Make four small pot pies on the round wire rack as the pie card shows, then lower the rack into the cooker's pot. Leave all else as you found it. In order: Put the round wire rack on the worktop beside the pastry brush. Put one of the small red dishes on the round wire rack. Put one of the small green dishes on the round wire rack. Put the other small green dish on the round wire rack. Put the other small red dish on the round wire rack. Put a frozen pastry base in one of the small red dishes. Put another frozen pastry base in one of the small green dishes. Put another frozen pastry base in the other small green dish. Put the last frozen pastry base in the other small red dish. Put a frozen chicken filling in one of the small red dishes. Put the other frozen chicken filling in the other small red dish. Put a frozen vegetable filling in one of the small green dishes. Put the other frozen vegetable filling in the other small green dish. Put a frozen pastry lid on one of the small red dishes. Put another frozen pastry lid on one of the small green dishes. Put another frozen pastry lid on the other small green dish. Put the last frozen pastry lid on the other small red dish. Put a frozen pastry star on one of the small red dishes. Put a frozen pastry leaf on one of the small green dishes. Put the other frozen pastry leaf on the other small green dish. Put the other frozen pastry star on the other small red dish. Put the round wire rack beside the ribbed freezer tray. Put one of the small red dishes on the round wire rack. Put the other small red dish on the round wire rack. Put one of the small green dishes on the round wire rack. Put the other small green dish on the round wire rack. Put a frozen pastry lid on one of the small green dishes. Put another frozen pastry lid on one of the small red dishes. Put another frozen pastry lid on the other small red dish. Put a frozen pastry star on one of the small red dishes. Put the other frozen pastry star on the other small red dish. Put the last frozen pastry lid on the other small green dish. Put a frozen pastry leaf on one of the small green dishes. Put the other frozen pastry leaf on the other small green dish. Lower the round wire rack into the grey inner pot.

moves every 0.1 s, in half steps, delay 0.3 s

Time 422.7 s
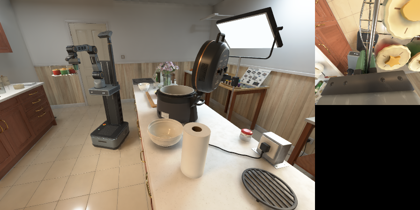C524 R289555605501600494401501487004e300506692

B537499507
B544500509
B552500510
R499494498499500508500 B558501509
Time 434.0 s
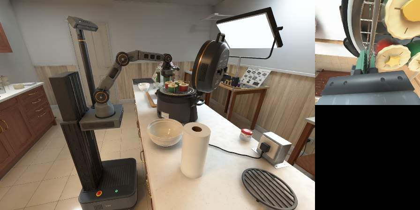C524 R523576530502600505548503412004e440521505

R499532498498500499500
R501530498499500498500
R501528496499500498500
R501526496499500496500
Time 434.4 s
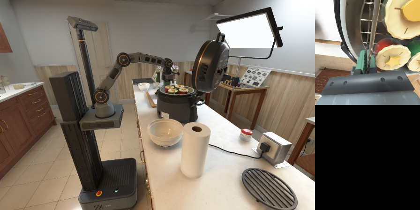C524 R523584530500600508548508413004e442522505

R499522496499500496500
R499518498497500497500
R499514498495500497500
R501510498
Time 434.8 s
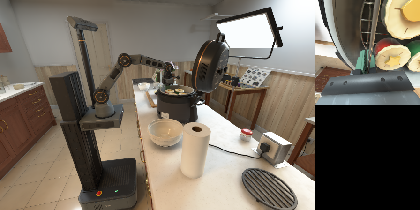C524 R523592529498599512548512413004e444524504

R501504498
R499498498
hold
hold
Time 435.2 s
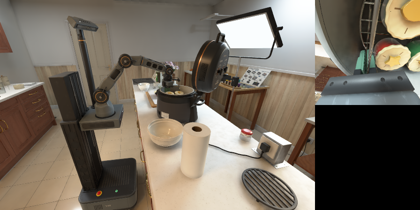C524 R523596529497599513548513413004e445525504

hold
R501494498497500495500
R501496498
R499500498
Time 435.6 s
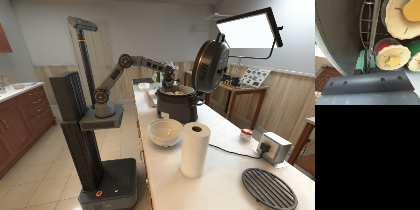C524 R523596529497599513548513413004e445524504

R499500498
R500500500
R499498498
R499498498
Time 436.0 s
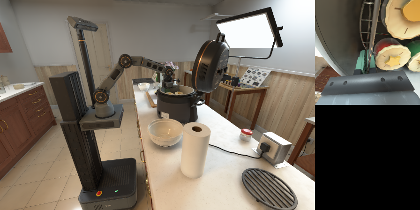C524 R523597529497599513548513413004e445525504

R499498498
hold
R499498498
R499498498
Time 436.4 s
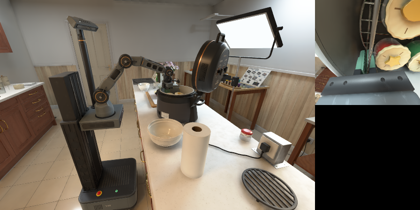C524 R523598529497599513548513413004e445525504

R499498498
R499492498
hold
hold
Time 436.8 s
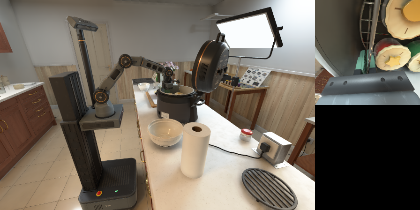C524 R523599529498599513548512413004e445525504

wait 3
R501494498498500499500
hold
R500494500498504499500
R498494501498508499500
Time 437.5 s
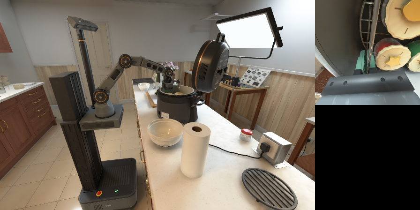C524 R523598529498599513548512413004e445525504

R498494501498512501500
R499496498498516501500
R499496498496520501500
R499496498496520501500
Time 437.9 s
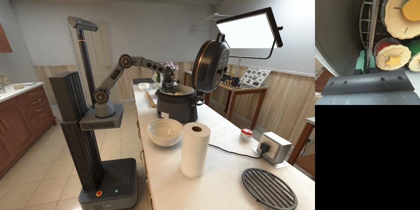C524 R523598529497599513545513411004e445525504

R500494500496518501500
R500494500496518499500
R500494500498516499500
R499494498498512499500
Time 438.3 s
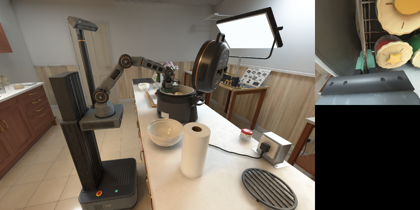C524 R523598529497599513532513406004e445525504

hold
hold
hold
R499496498498502499507
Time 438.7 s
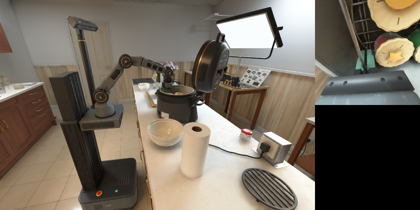C524 R523598529497599513522514403004e445525504

hold
R499494498495500497500
R501494498
R502492499495500497500
R502494501495500497500
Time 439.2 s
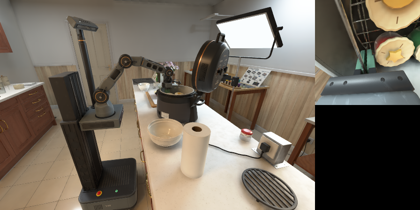C524 R523598529497599513522513403004e445525504

R502496501493500498500
R501496502493500498500
R502494501493500498500
R502494501493500498500
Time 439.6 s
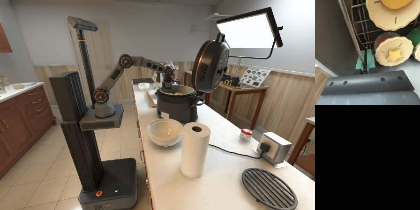C524 R524598530498599510522510403004e445525505

R502494501
R502494501495500497500
R502496501493500498500
R502496501
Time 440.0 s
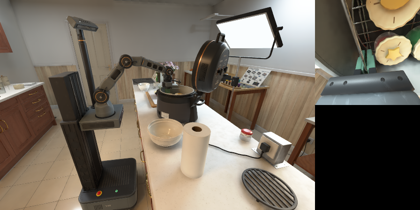C524 R524598530499600506522506403004e445525506

R502496501493500498500
hold
hold
R500494500498502499500
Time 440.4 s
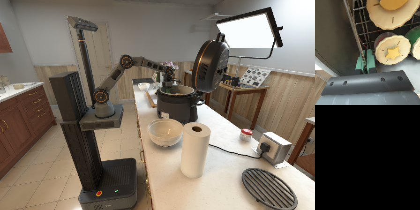C524 R525598531499600503522503403004e446526507

hold
hold
hold
R499496498
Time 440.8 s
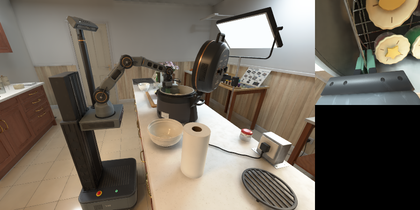C524 R525597531500600502522502402004e446526507

hold
hold
R500496500498500501508
hold
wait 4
